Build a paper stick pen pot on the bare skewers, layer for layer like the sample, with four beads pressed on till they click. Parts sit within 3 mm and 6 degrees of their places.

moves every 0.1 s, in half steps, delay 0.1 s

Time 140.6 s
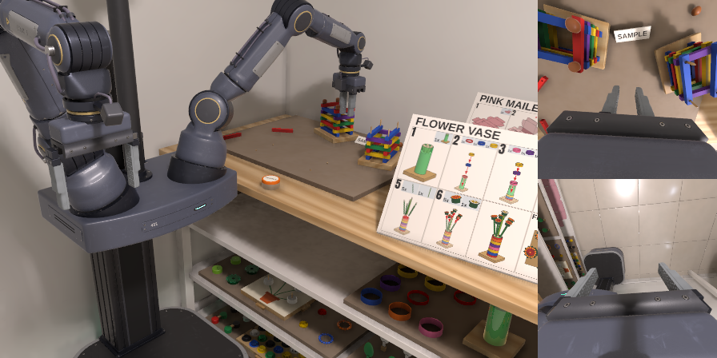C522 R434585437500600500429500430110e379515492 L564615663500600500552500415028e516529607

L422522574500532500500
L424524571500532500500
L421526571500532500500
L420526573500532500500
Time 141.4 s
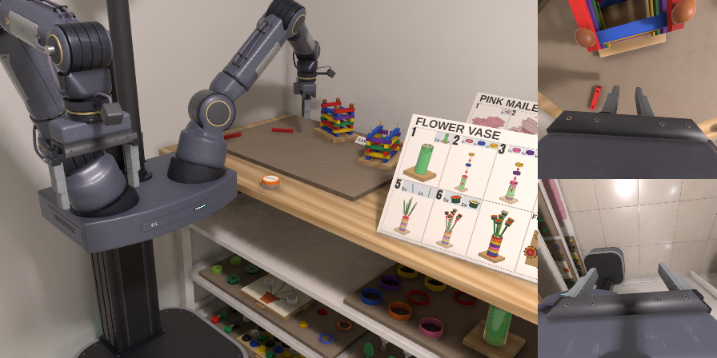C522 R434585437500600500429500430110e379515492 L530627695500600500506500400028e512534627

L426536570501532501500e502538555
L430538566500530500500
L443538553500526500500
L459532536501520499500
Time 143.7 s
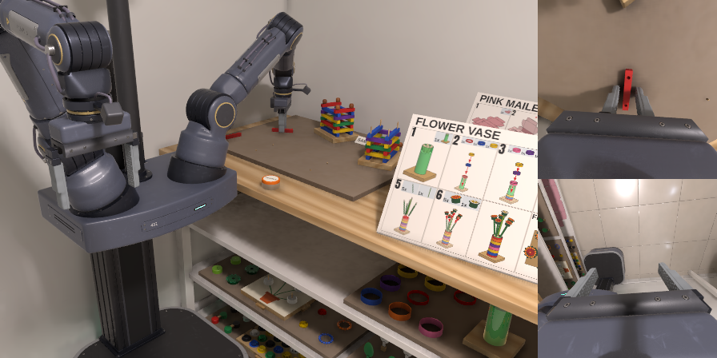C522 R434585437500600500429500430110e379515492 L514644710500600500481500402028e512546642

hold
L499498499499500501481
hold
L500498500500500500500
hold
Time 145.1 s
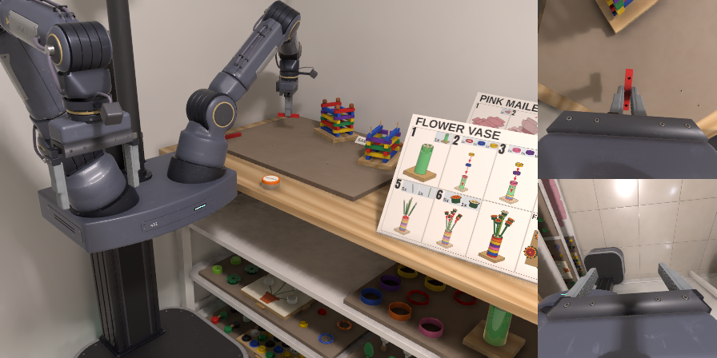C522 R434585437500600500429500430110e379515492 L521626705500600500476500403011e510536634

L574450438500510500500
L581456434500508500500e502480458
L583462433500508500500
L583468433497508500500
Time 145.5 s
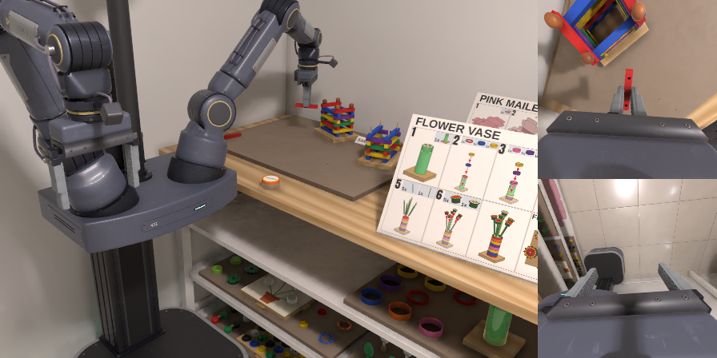C522 R434585437500600500429500430110e379515492 L537615692500600501470500405011e509529624

L583470433499510499500
L583476433500510500500
L586478430500510500500
L586482430500508500500
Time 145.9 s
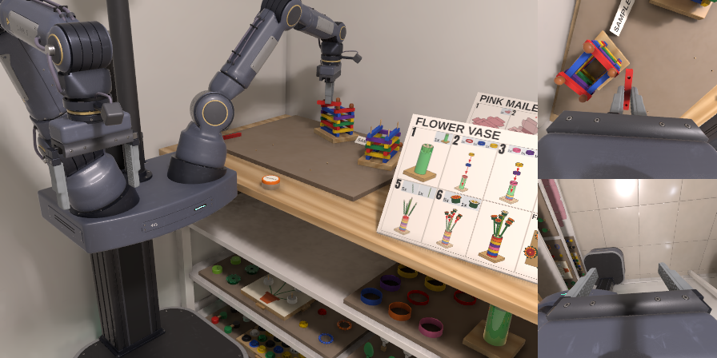C522 R434585437500600500429500430110e379515492 L555609678499600500463500407011e510528618

L584486431499508499500
L586490430499510499500
L586492430499510499500
L587496428500510500500
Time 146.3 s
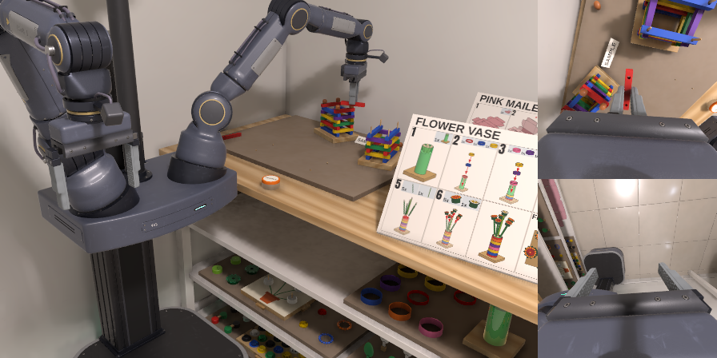C522 R434585437500600500429500430110e379515492 L573606663499600500458500409011e515531614

L586504430500508500500
L577514438499508499500
L566528447499508499500
L542528466
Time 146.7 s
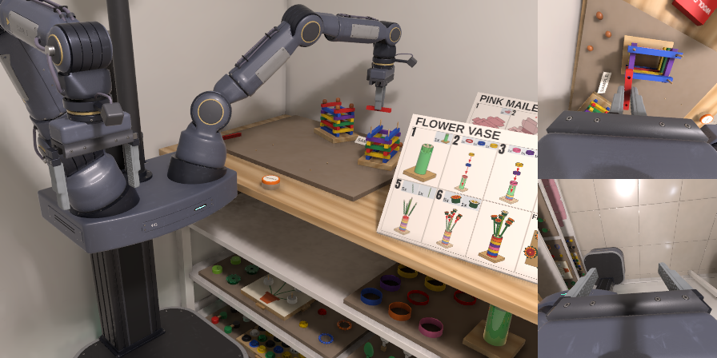C522 R434585437500600500429500430110e379515492 L592607649499600500452500412011e524539610

L517514483
hold
L496496501
hold
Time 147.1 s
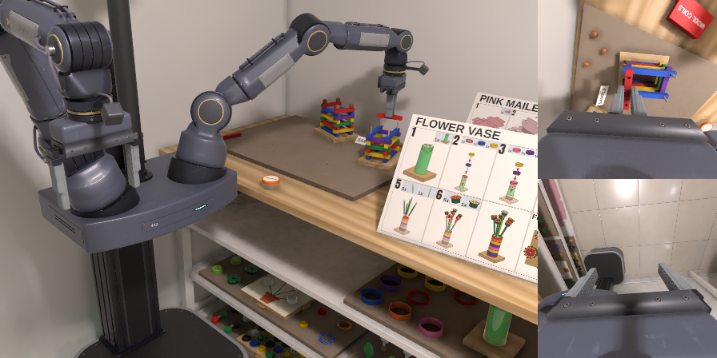C522 R434585437500600500429500430110e379515492 L597610644499600500450499413011e528543609

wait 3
L496498501
hold
hold
L499496501
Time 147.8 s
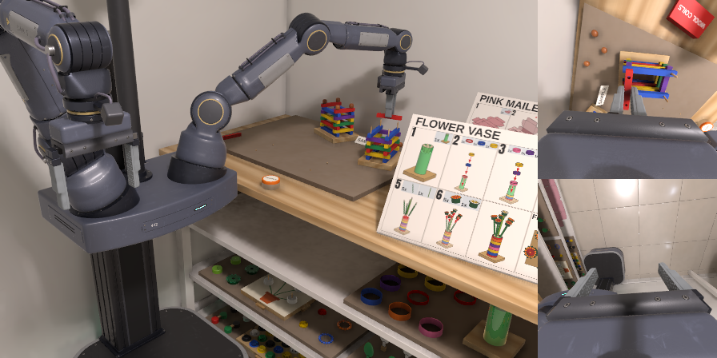C522 R434585437500600500429500430110e379515492 L597611644499600500450499413011e528543609

hold
L500500500500502500500
L500506497e504504493
L500512497501502499500e504502490
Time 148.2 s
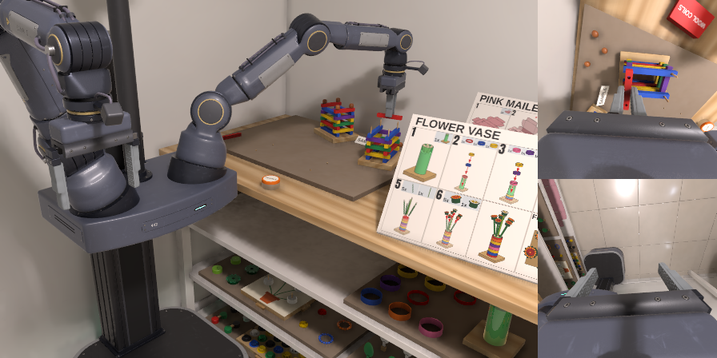C522 R434585437500600500429500430110e379515492 L598611644499600500449500414011e528543609

L499518499e504502493
L497522500
L497524500
L497522500
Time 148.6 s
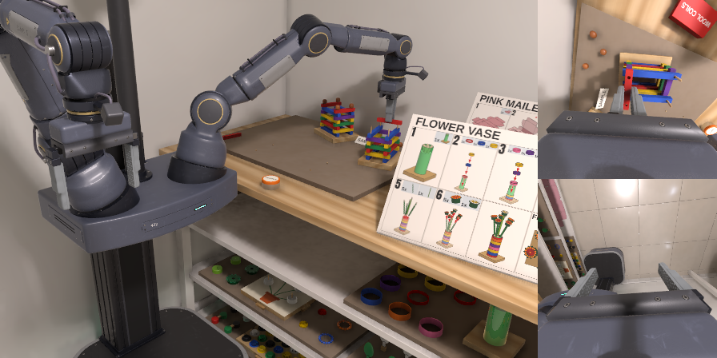C522 R434585437500600500429500430110e379515492 L598616644500600500449500414011e529544608

L497516500
L499508501
hold
hold
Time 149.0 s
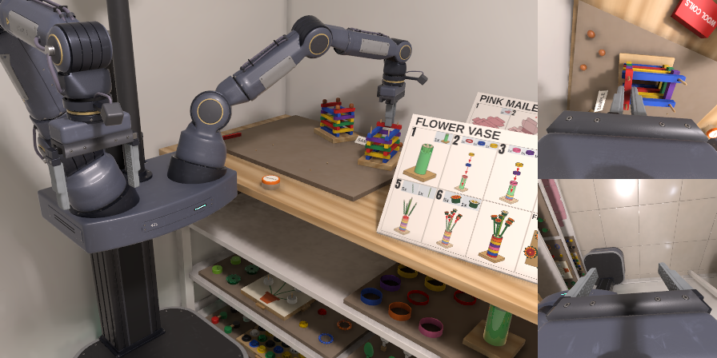C522 R434585437500600500429500430110e379515492 L598618644500600500449500414011e530545608

L497500500
hold
L497500500499500499517
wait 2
L497500500500500500500
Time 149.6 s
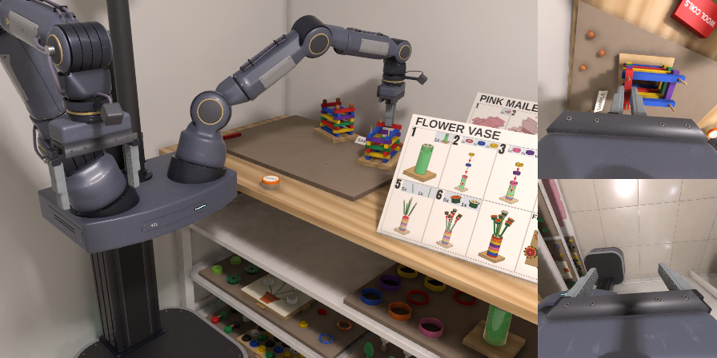C522 R434585437500600500429500430110e379515492 L598618644500600500449500414011e529544608

hold
hold
L496492501
L486470506500496500500
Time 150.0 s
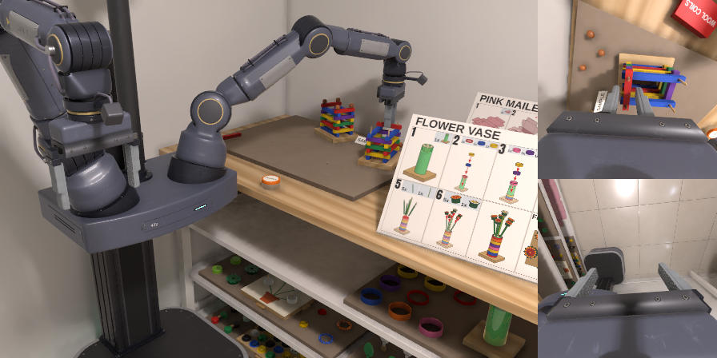C522 R434585437500600500429500430110e379515492 L598618644500600500449500414028e530544608

L470450510500490500500
L437454522499482499500
L408476533499478499500
L393492538500474500500
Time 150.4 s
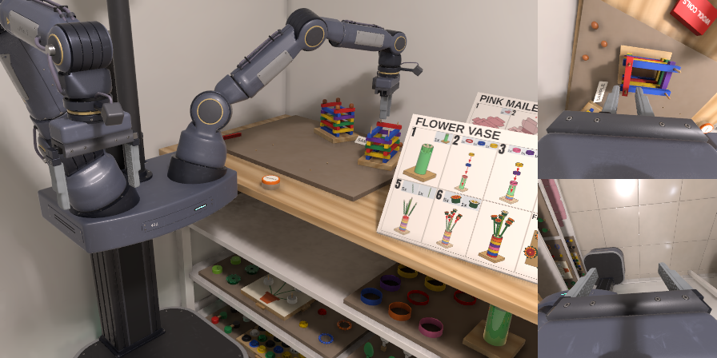C522 R434585437500600500429500430110e379515492 L592611646500600500455500411028e524538608

L389502539500472500500
L393508538499474501500
L391510542499474501500
L393512541500474500500
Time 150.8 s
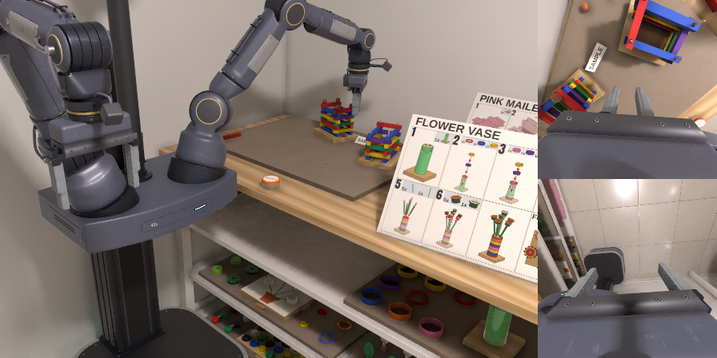C522 R434585437500600500429500430110e379515492 L570611654501600499473500404028e511526610

L391514539501474501500
L391516539501472501500
L391518539500472500500
L391518539500474500500
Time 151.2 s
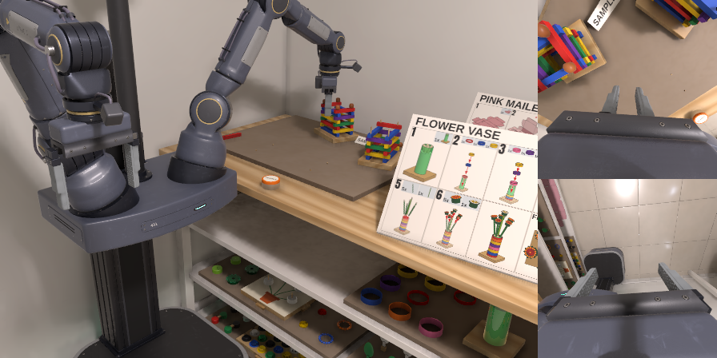C522 R434585437500600500429500430110e379515492 L545615664501600500494500400028e497518613

L393520541499474501500
L397520539499474501500
L394522539500474500500
L394524539500474500500
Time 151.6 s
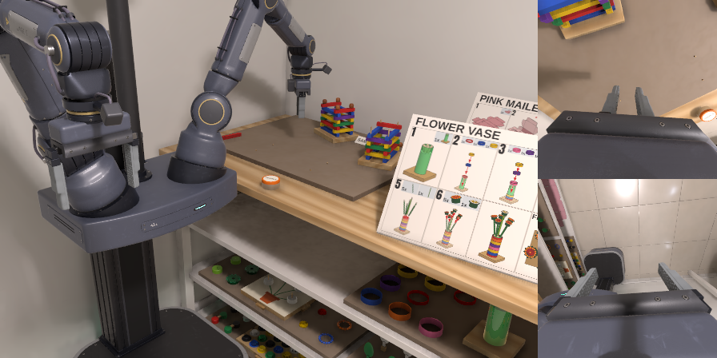C522 R434585437500600500429500430110e379515492 L523620672501600499513499401028e493517615

L394524539501474501500
L396526541501474501500
L394526539500472500500
L397528539500474500500e539532535
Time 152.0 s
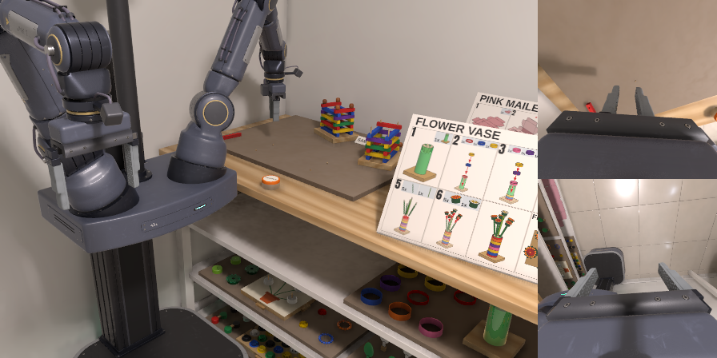C522 R434585437500600500429500430110e379515492 L503624679501600500530500405028e495519617

L396528538500474500500
L397532536500474500500
L399534538500474500500
L413536535501476501500
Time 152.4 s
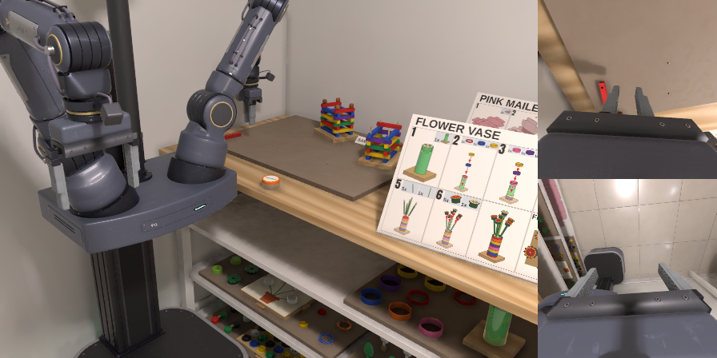C522 R434585437500600500429500430110e379515492 L482631687501600500548499412028e502526627

L428536528501480501500
L459524513500488500500
L483510503
hold
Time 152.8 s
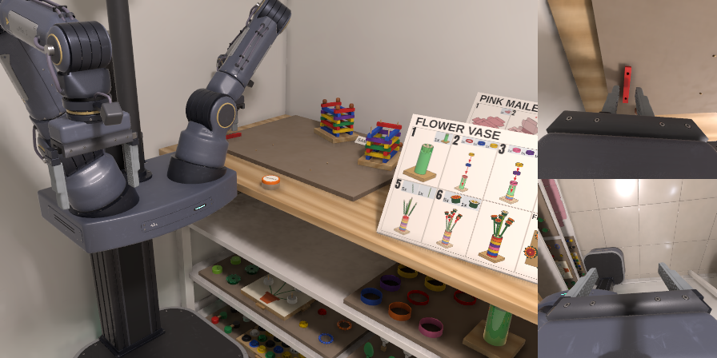C522 R434585437500600500429500430110e379515492 L467638692501600500560499420028e503535639

L500498500
L500500500
L500512500
L501526499500500503500
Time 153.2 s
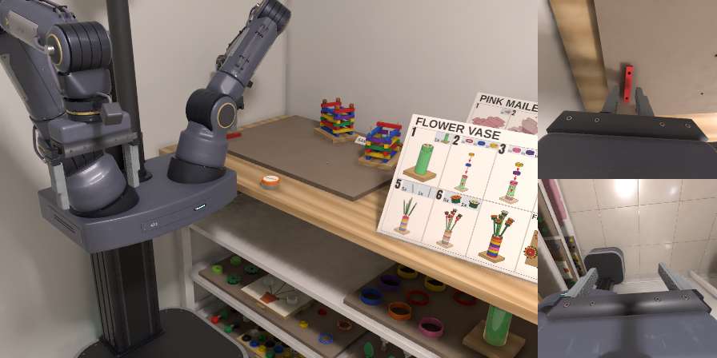C522 R434585437500600500429500430110e379515492 L467638692501600500560499420028e503535639

L500530500
L500524500
L497512500
hold
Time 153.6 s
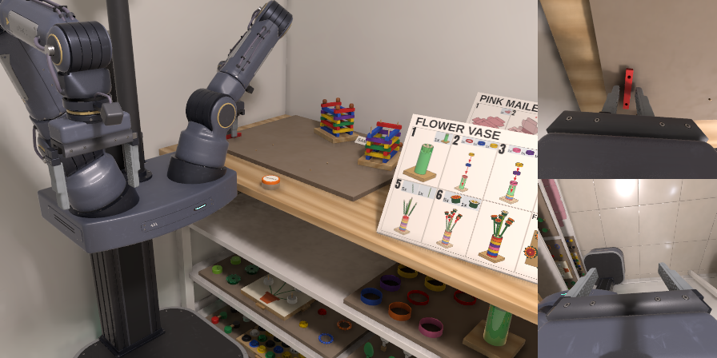C522 R434585437500600500429500430110e379515492 L468643692500600500560500420028e504538641

hold
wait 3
L501500499
hold
hold
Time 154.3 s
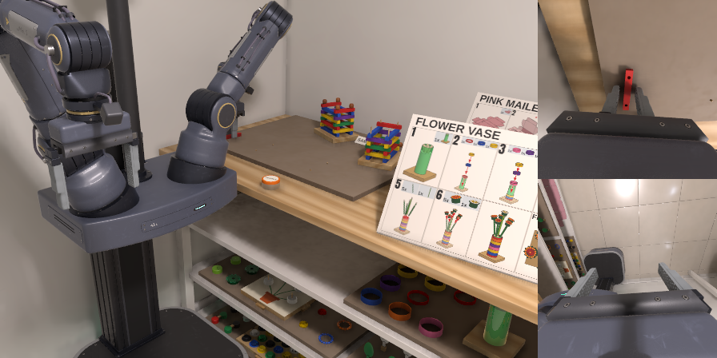C522 R434585437500600500429500430110e379515492 L468644692500600500560500420028e505538642

hold
L500500500500500500481
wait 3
L497498500
hold
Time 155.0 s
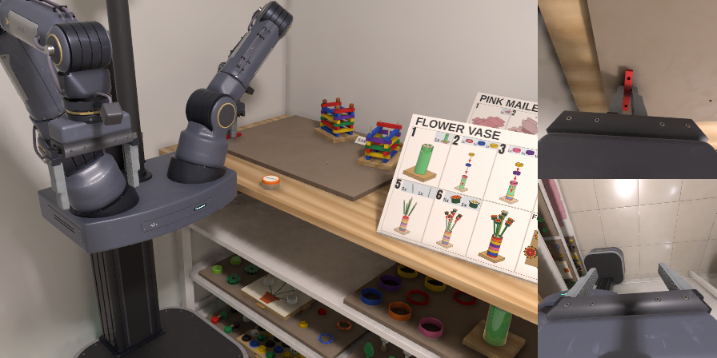C522 R434585437500600500429500430110e379515492 L468644692499600500560500420012e505538642

L504484496500502500500
L518460490501506499500
L541446476501514499500
L566448461500520500500
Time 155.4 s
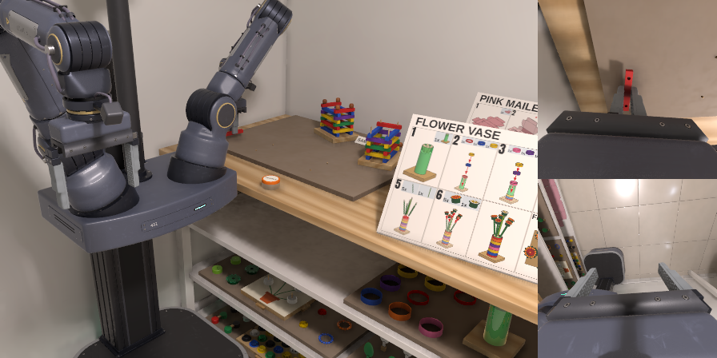C522 R434585437500600500429500430110e379515492 L472637690500600501556501417011e503532635

L584456451500524500500
L590460448500526500500
L590464445499526499500
L593466445499528499500
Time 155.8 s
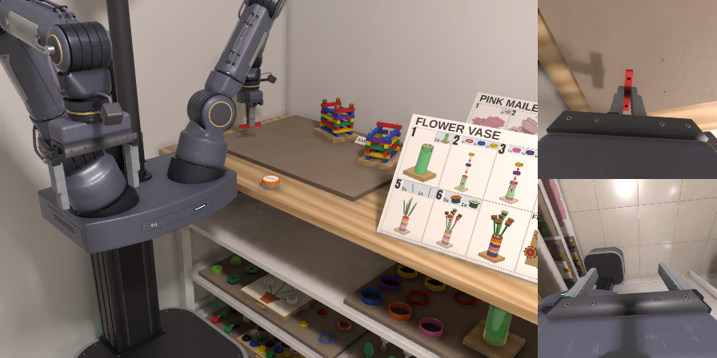C522 R434585437500600500429500430110e379515492 L490629679500600501540501408011e496520619

L591468447500526500500
L593470448500526500500
L594470447499526499500
L594470447497526500500
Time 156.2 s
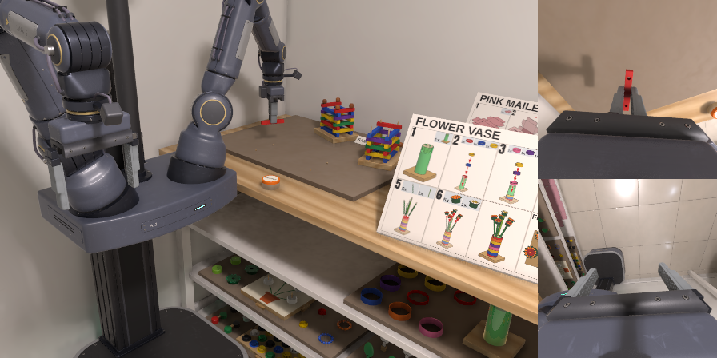C522 R434585437500600500429500430110e379515492 L510622668500600501521501402011e483514614

L591472447499526501500
L594474447500526500500
L593474445499526499500
L593476445499526499500
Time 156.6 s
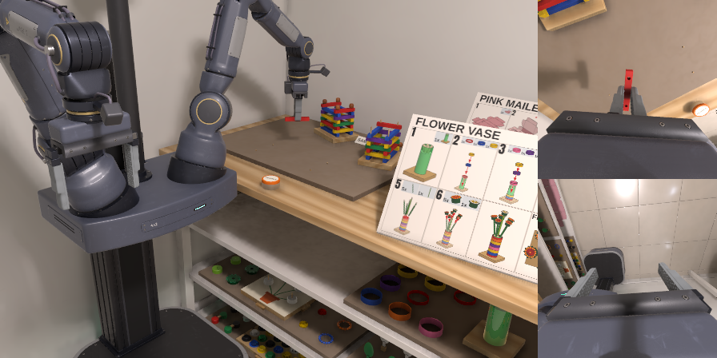C522 R434585437500600500429500430110e379515492 L528617658500600500505500400011e481513614

L591476447500526500500
L596476445500526500500
L594478447499526499500
L594480447499526499500
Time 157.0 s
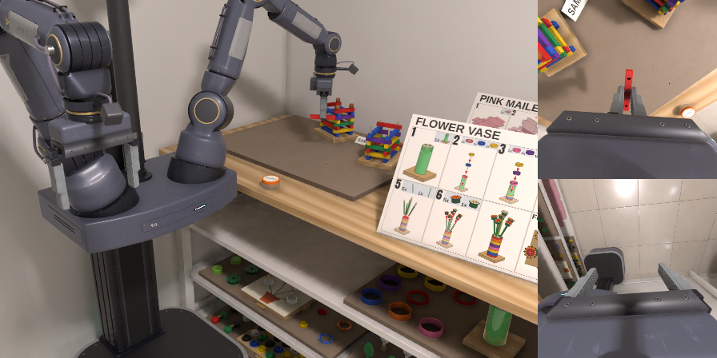C522 R434585437500600500429500430110e379515492 L550612645500600500484500401011e490515612

L594482444499528499500
L594482444500526500500
L596484445501526499500
L596490445500526497500e568532468
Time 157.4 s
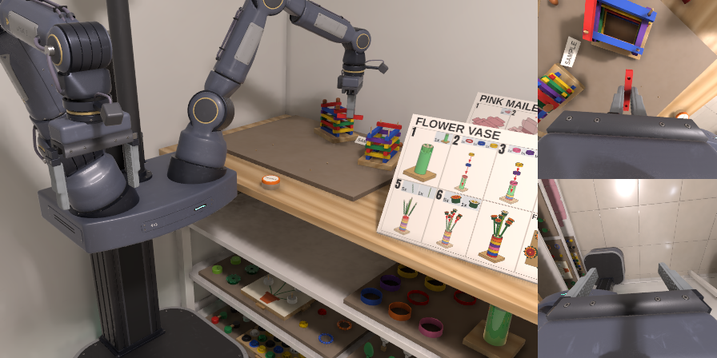C522 R434585437500600500429500430110e379515492 L570608634500600501465500406011e502520608

L587500451499526499500e566536470
L576512457500524500500
L549516473500516500500
L521510487
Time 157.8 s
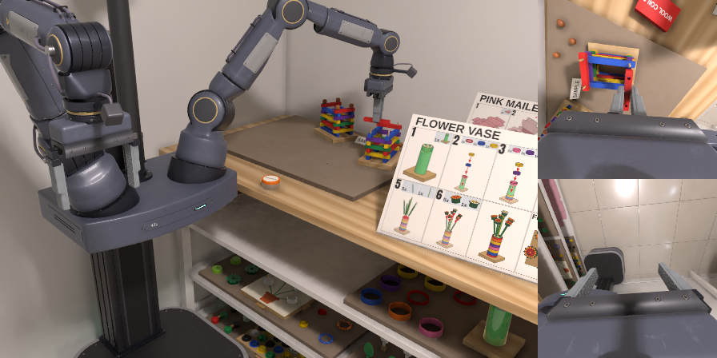C522 R434585437500600500429500430110e379515492 L586610625499600500450500413011e515527603

hold
hold
hold
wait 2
L496496501
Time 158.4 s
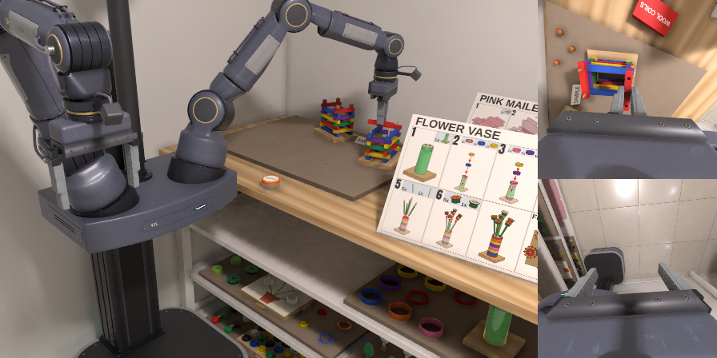C522 R434585437500600500429500430110e379515492 L587611624500600500450500414011e515528603

hold
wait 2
L497500503
L497504503
L496512501499502499500
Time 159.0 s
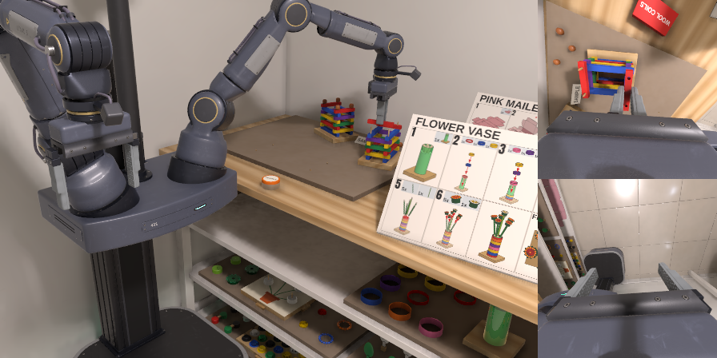C522 R434585437500600500429500430110e379515492 L586611625500600500450500413011e515528603

L497518500
L497522500
L497524500
L496522501
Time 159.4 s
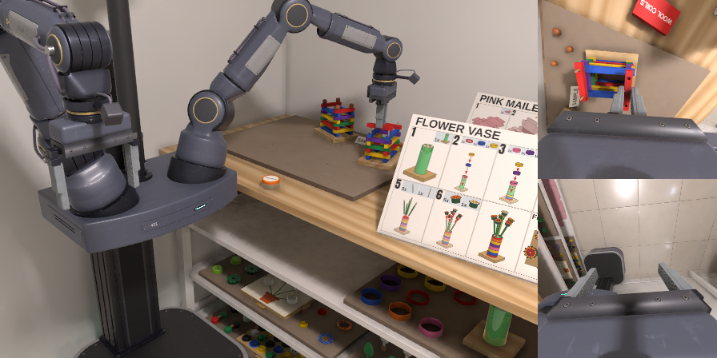C522 R434585437500600500429500430110e379515492 L586615625500600499449500414011e516529603

L497518503
hold
L499502501
hold
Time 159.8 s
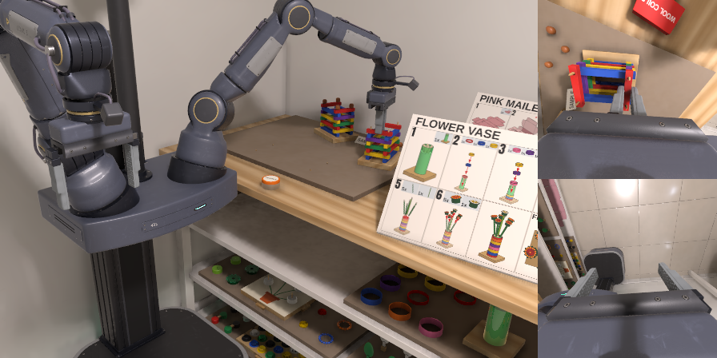C522 R434585437500600500429500430110e379515492 L586618625500600499449500414011e517529603

hold
L497498500501500499521
hold
hold
hold
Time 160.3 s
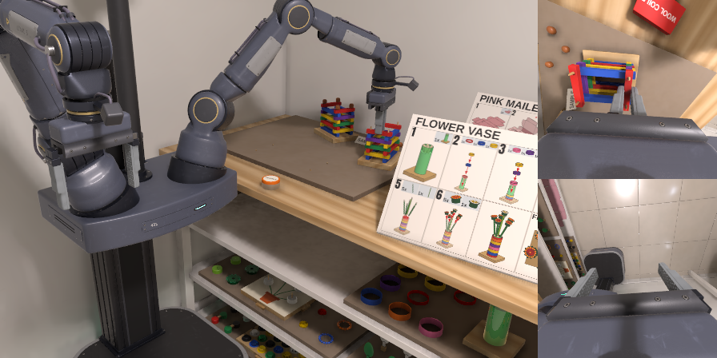C522 R434585437500600500429500430110e379515492 L586618625501600500449500414015e517529603

hold
hold
L492486503500498500500
L480464509
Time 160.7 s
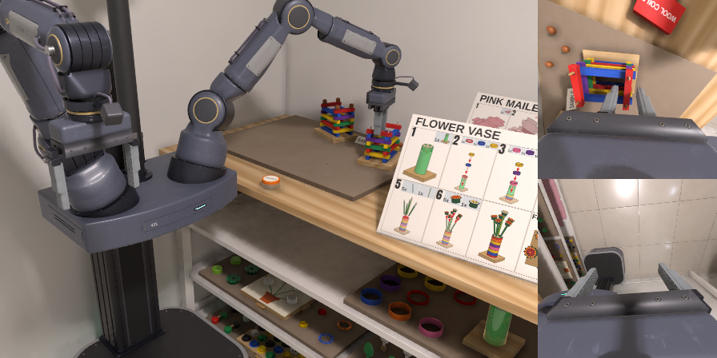C522 R434585437500600500429500430110e379515492 L586617625501600500450500414032e516529603

L454460519501494501500
L421476532501490501500
L400496539500488500500
L397504542500488500500
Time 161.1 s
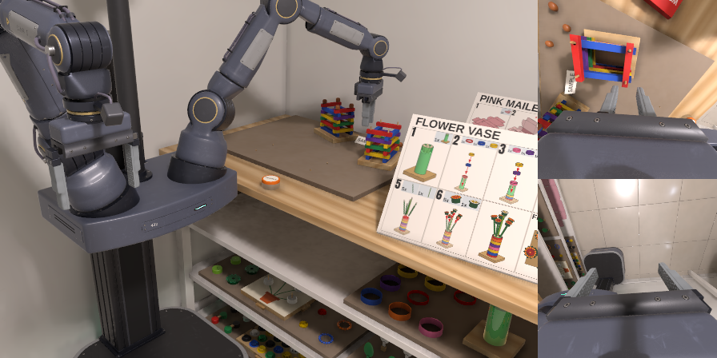C522 R434585437500600500429500430110e379515492 L575612630500600501454501411032e508523605

L393508543500488500500
L394510542500488500500
L397512542500490500500
L396514543499488501500
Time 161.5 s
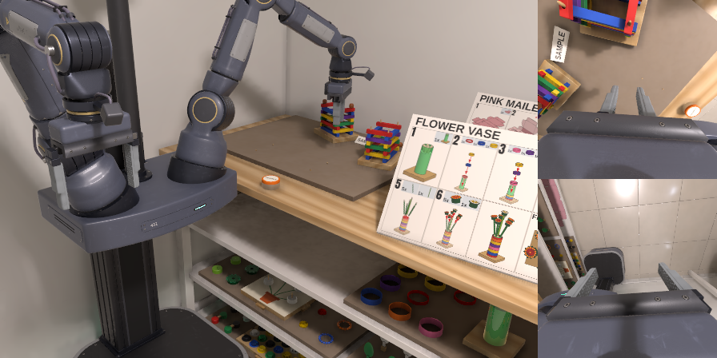C522 R434585437500600500429500430110e379515492 L551615639501600501462501407032e489515612

L394516542499488501500
L394516542501488501500
L397516542501488501500
L400516542500488500500
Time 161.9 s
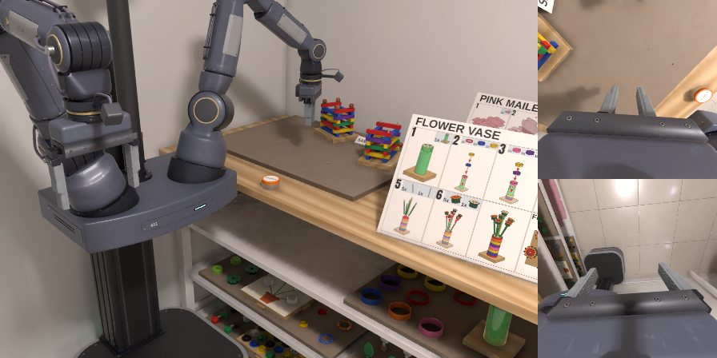C522 R434585437500600500429500430110e379515491 L529618648500600501471501404032e476512615

L396518543500488500500
L396520543500488500500
L396520543501488501500
L399520541501488501500
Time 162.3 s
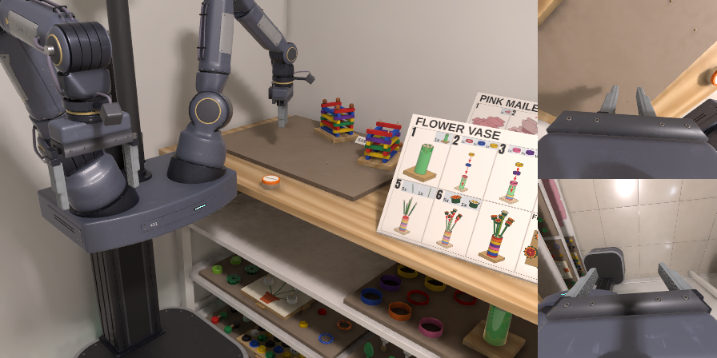C522 R434585437500600500429500430110e379515492 L510622656501600500478500402032e469511615

L399522541499488501500
L400524542499488501500
L403524542501488501500e517504508
L410520538501490501500e504506518
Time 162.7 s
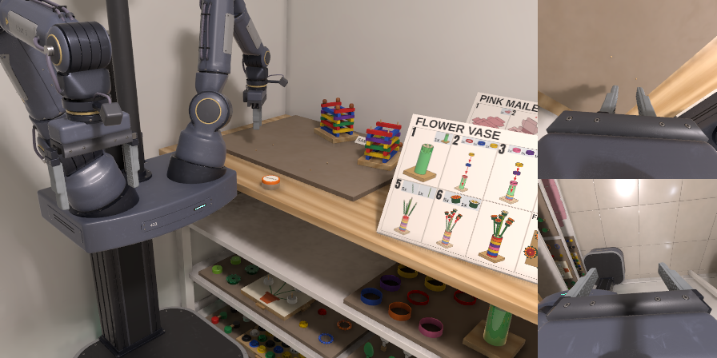C522 R434585437500600500429500430110e379515492 L489627664500600500487500401032e468511615

L414520536500490500500e466508534
L411524539500490500500e437512544
L406530539501488501500
L411534536501488501500
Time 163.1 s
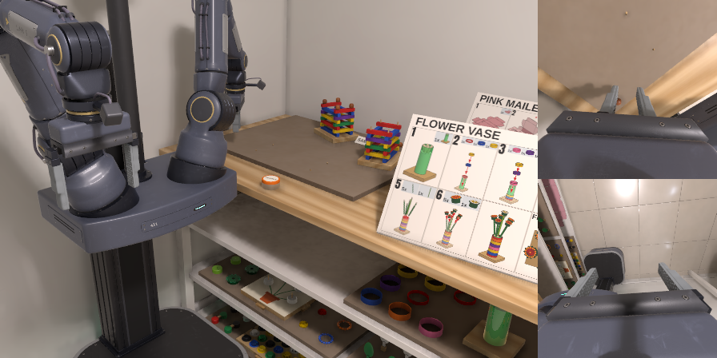C522 R434585437500600500429500430110e379515492 L469633672501600500495500400032e458514624

L428534528501490501500
L459524516
hold
hold
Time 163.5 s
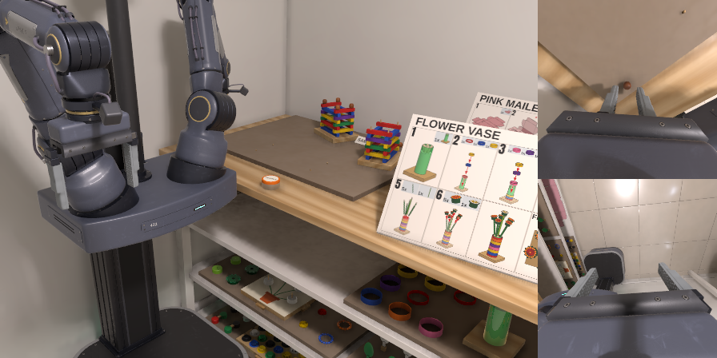C522 R434585437500600500429500430110e379515492 L459638676500600501499501400032e450517629

hold
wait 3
L503500500
hold
hold
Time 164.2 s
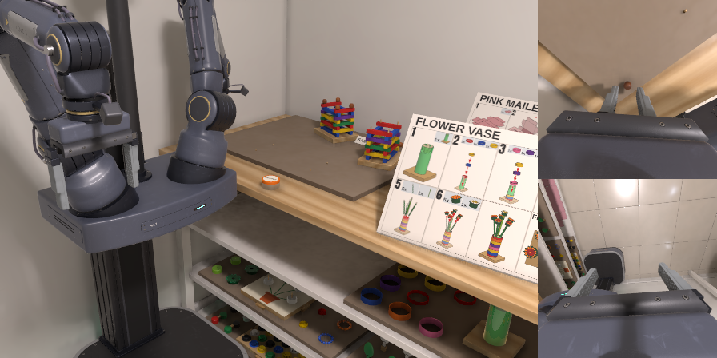C522 R434585437500600500429500430110e379515492 L460638676500600501499501400032e451517629

L499498501
hold
L500508500
L500524500497500500500
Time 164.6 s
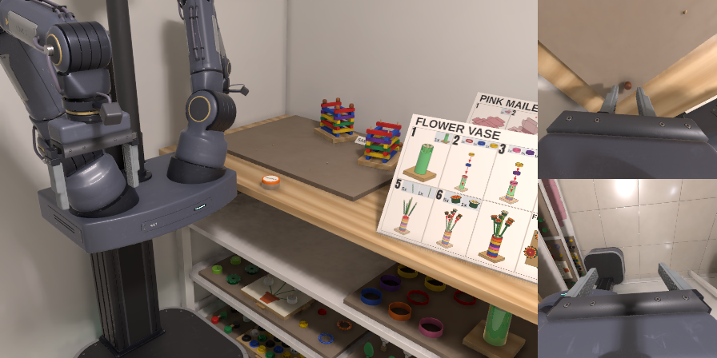C522 R434585437500600500429500430110e379515492 L460638676500600501499501400032e450517630

L500532500
L500528500
L499518499
hold
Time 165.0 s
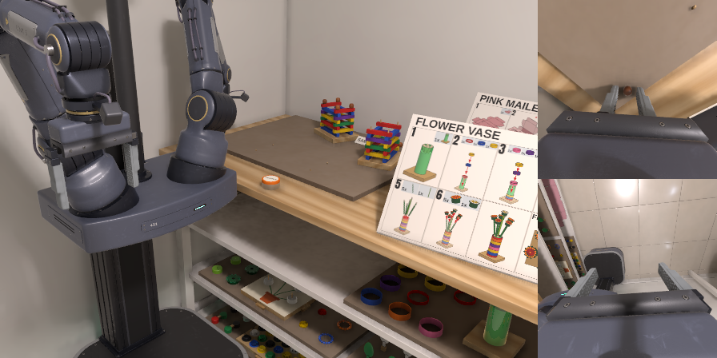C522 R434585437500600500429500430110e379515492 L460644676500600500499500400032e449520634

hold
hold
L500500500500500500468
hold
hold
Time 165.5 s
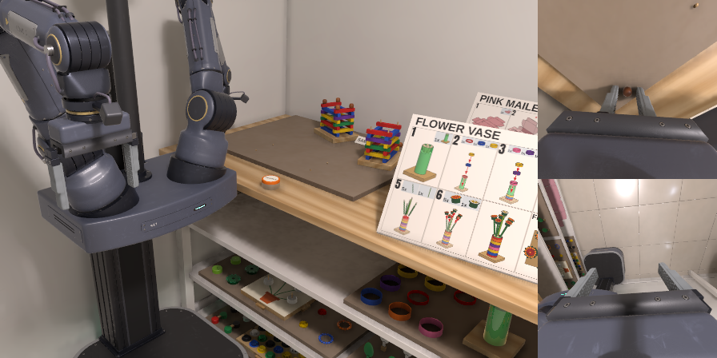C522 R434585437500600500429500430110e379515492 L459644676500600500499500400030e448520635

hold
hold
hold
L500482500
L500452500
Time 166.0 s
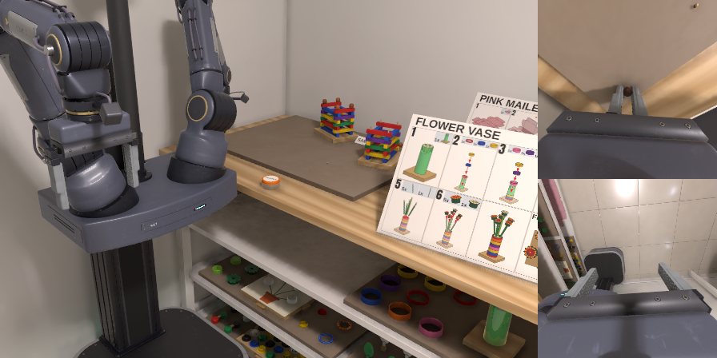C522 R434585437500600500429500430110e379515492 L459644676500600500499500400015e449520634

L499420501
L500402500e545462426
L500394500
L500400500
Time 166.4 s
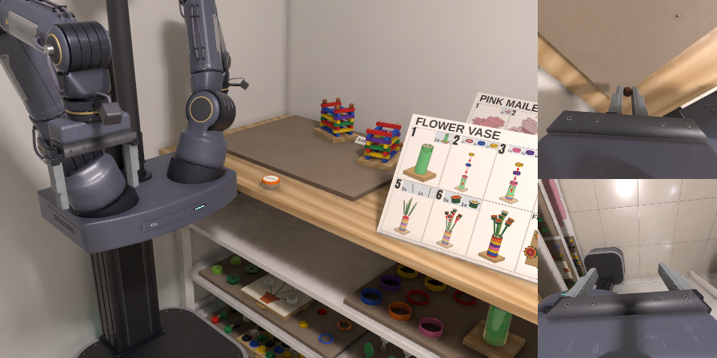C522 R434585437500600500429500430110e379515492 L459627676500600500499500400015e457512619

L500404500e529482439
L501412499e504488448
L499428499e490492459
L499462499
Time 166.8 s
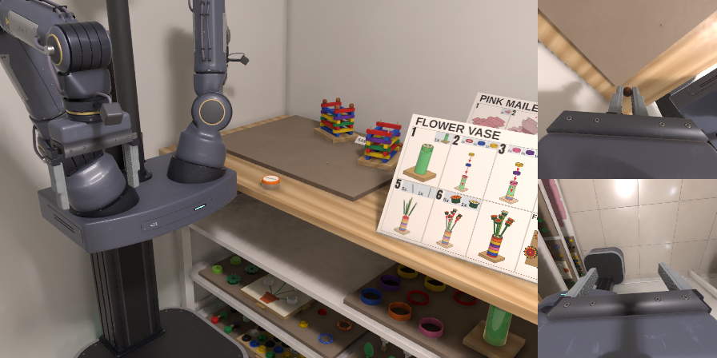C522 R434585437500600500429500430110e379515492 L460608676500600500499500400015e460509608

hold
hold
hold
hold
